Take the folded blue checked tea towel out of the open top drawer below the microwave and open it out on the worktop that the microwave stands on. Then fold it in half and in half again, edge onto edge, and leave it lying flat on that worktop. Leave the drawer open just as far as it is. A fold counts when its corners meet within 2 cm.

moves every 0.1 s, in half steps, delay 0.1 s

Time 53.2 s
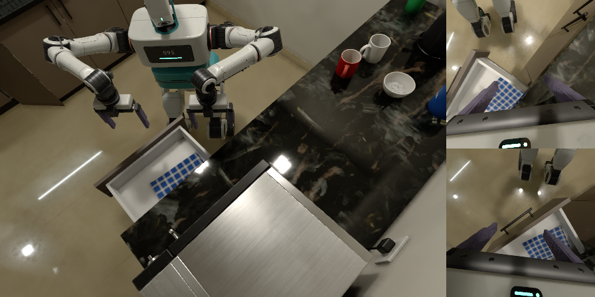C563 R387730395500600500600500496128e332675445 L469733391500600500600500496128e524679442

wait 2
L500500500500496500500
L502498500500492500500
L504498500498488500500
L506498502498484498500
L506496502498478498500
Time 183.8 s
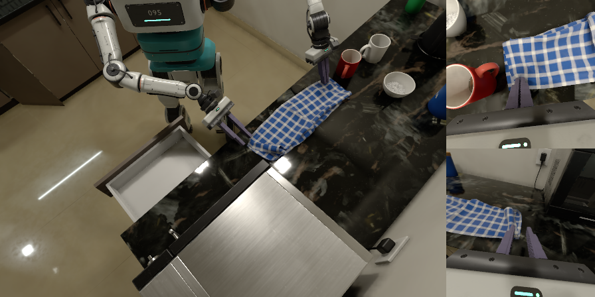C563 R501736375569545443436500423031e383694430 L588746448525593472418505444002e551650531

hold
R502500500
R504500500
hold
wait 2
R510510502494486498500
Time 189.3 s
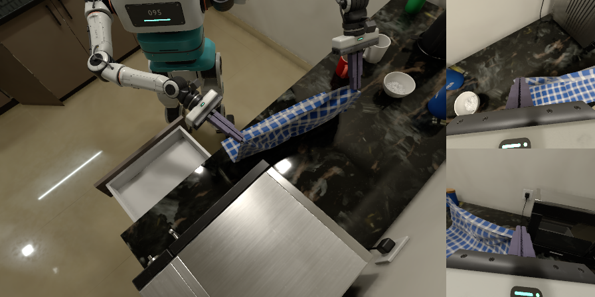C563 R497691353575530441438500421002e378677425 L594692395516584447405499469002e561663497

R493456476498506498500e506476500 L519456431492508496500
R495456476498506498500e512478501 L519456431492508496500
R495456474 L517456431492508496500
R495460476500504498500 L517458435492508496500
R497474486 L510472460
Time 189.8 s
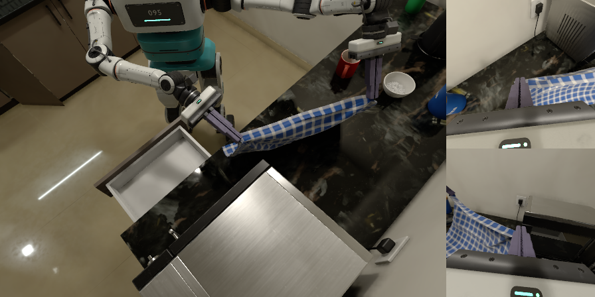C563 R495680346573528437435500424002e381670425 L598681376512579441402499478002e556670469

R498492496498502500500 L505490488498500496500
L504496500
hold
L500500500
hold
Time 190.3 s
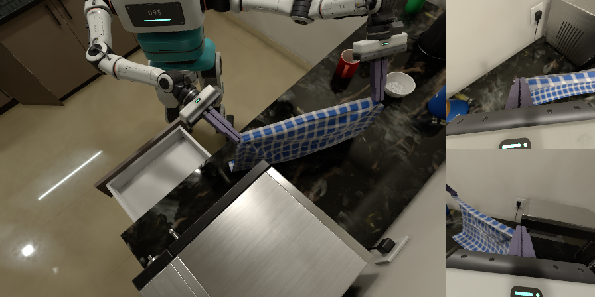C563 R495679346572527437434500425002e381669425 L599679374514579440402500478002e556669467

hold
hold
hold
hold
hold
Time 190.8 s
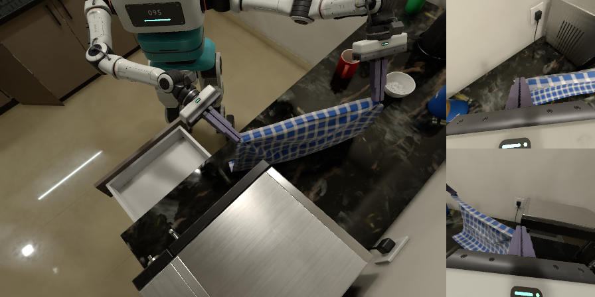C563 R495679346572527437434500425002e381669425 L599679375514579440402500478002e556669467

hold
hold
hold
hold
hold
R501470524 L503472518
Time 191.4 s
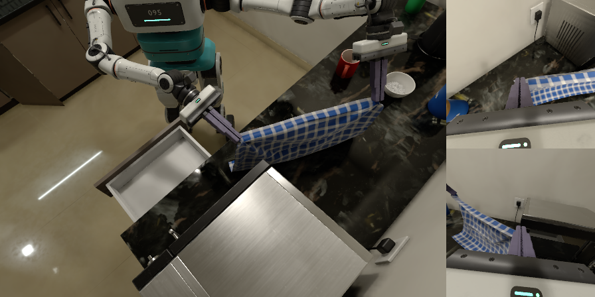C563 R495679346572527437434500425002e381669425 L599679375514579440402500478002e556669467

R502442548500498500500 L504442538502502500500
R499432558 L504430548504502500500
R499436560502496500500 L502436548504500500500
R499442560502496500500 L502444550504498500500
R499448564 L499450558504498500500
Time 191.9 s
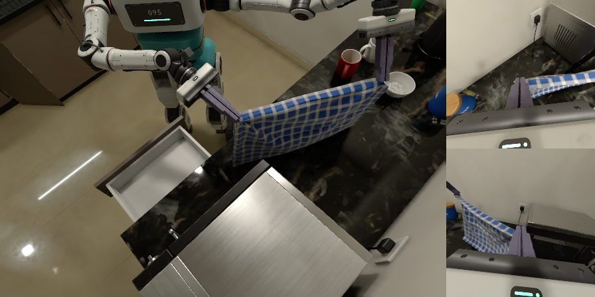C563 R495663359574528438436500423002e376662425 L600664385513580442402500479002e555661466

R495458568500498500500 L495460562
R491468568e480480499 L493470564504498500500
R489478568e482482499 L491478566504498502500
R489484566e482484501 L489484566504498502500
R492490554 L492488556e510500538
